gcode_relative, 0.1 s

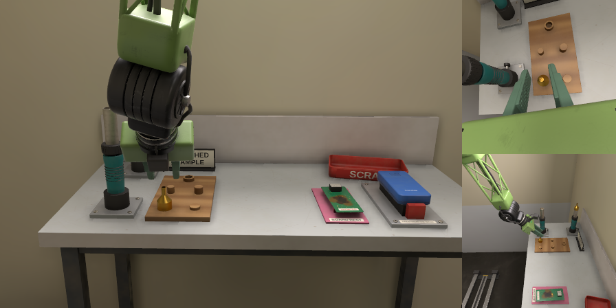R 858 14 73, 59 -32 -74, -47 -88 0, 34. Camera 179 312 340, 80 -52 -30, -55 -84 0

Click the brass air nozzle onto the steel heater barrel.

G91 G1 X1.2 Y-0.3 Z-8.9
